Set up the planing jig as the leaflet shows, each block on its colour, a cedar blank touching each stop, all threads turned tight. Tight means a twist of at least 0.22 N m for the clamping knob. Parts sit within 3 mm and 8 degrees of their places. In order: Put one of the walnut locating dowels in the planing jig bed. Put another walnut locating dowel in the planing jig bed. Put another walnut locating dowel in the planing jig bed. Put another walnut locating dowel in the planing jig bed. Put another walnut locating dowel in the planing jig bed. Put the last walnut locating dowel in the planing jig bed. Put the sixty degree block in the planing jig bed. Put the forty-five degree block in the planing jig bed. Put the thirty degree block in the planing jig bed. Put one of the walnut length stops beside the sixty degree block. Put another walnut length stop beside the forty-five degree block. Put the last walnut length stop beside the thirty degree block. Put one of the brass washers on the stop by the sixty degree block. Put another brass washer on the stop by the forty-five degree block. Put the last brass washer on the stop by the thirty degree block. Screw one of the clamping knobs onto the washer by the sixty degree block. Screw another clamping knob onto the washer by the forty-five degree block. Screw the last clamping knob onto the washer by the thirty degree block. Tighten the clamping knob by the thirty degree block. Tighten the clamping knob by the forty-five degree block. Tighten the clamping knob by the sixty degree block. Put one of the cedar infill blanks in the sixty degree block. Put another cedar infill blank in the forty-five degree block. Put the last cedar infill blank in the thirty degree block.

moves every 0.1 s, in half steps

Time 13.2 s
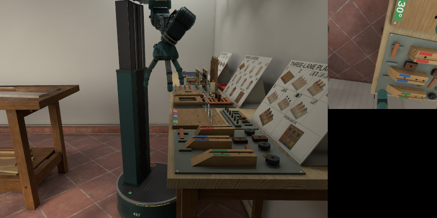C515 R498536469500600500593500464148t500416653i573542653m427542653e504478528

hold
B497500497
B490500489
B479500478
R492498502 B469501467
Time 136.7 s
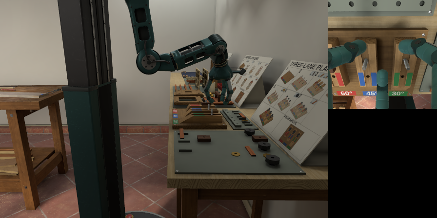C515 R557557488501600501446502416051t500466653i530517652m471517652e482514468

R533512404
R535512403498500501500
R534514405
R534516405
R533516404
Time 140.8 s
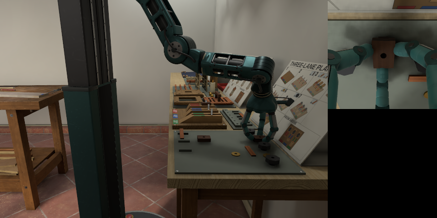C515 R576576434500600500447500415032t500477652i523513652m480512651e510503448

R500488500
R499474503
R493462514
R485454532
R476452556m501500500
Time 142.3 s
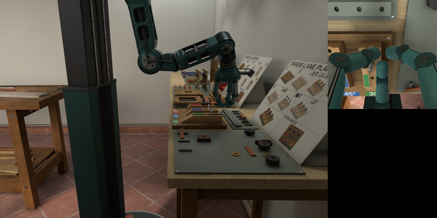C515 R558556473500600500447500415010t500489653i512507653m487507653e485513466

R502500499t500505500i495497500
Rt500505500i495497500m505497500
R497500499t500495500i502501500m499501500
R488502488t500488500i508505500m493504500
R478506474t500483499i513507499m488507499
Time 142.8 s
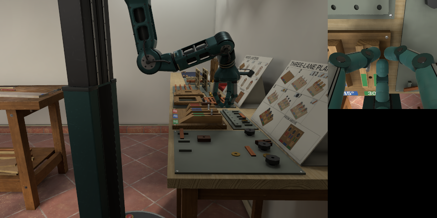C515 R556557471500600500447500415013t500485653i512507653m487507653e484514466

R468512459t500482500i516509500m485509500
R458516446t500484500i515509500m485509500
R446520434500502500500
R440522425
R438522424
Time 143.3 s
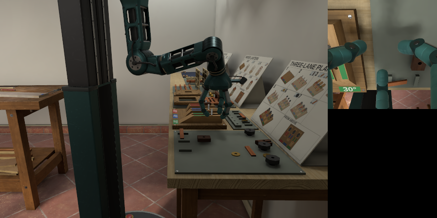C515 R543562454501600501446501416051t500466653i529517653m471517652e475514467

R440522425
R444520428
R449518437
R462514451
R473510468
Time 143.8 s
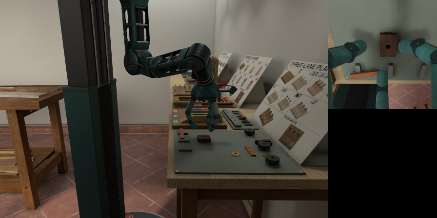C515 R530567437501600501446501416052t500466653i529517653m470517653e472514468

R487506484498502501500
hold
R500500500
hold
R502502499
R501516497
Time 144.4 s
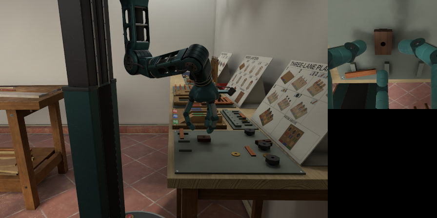C515 R529567436500600500445500416052t500466653i529517653m470517653e472514468

R501528497
R500532500
R500530500
R498526501
R500518500
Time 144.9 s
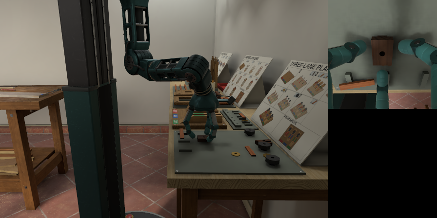C515 R529575436500600500445500416052t500466653i529517653m470517653e473514468

R500508500
hold
hold
Rt500504500i496498500m503498500
Rt500506500i495497500m504497500
hold
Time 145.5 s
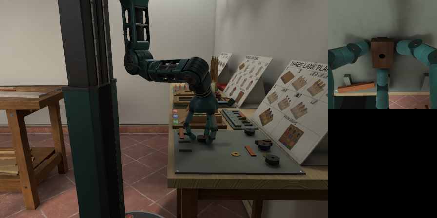C515 R529576436500600500445500416044t500470653i526515653m473515653e473514468

Rt500506500i495497500m504497500
Rt500506500i495497500m504497500
Rt500506500i495497500m504497500
Rt500501500i499499500m504497500
Rm502499500
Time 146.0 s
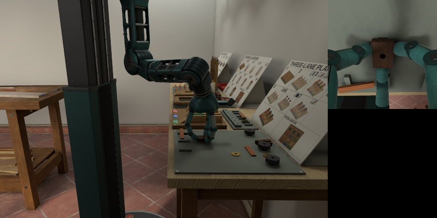C515 R529576436500600500445500416035t500475653i523513653m478513653e473514468

Rt500505498i494496497m504498498
Rt500509497i490494496m507496497
Ri490494496
hold
Rm505497498
hold
Ri492494497
R500498500
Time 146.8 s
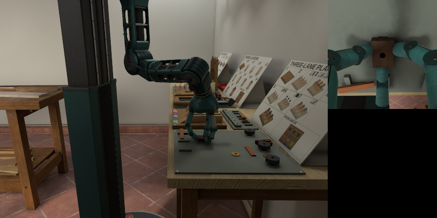C515 R529576436500600500445500416032t500476653i522512653m480512652e473514468

R501488502
R500478506
R505472522i492494496
R511466541i492494496
R518460562i492494496
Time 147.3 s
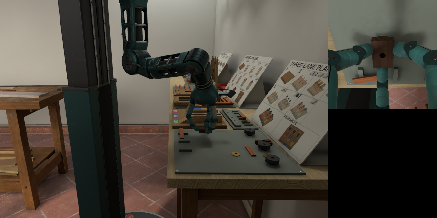C515 R531569442500600500445500416032t500476653i521512653m480512652e471514469

R520458578i492494497
R521460587i492494497
R521462587i492493497
R523462586i492493496
R525466589502498499500i492493496
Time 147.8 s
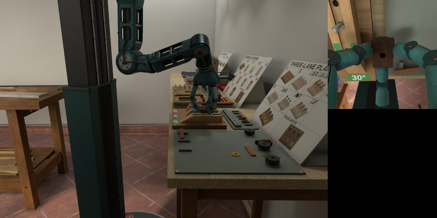C515 R536558466500600499445499416032t500476653i521512653m480512652e465514470

R525470589i492493496
R526472591i492493496
R526478593i492493496
R526484591i493493496
R522498584i493493496
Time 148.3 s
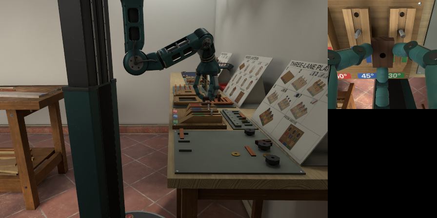C515 R543552491500600499446499416032t500476653i521512652m480512652e470514467

R520512572i493493497m504497498
R513524547i493493497
R507528523i493493497
R503518507i492492496
Ri492492496
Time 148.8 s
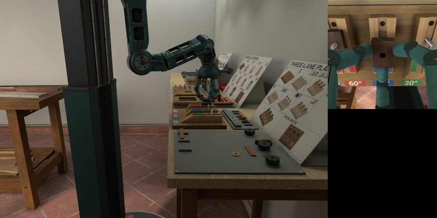C515 R545557500500600500446500416032t500476653i522512653m480512652e474514468

Ri493492497
Ri493492497
Ri493492497
R500504500501498497500i493492497m504497499
R499508498502498495500i493492497m504498499
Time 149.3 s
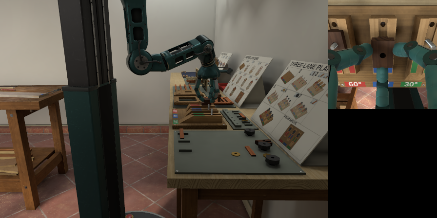C515 R545558500502600501447501415032t500476653i522512653m479512652e473514468

R497508499i493492497
R500508500499500498500i493492496
R500508500i493492496
R500508500i493492496
R500508500i493492496
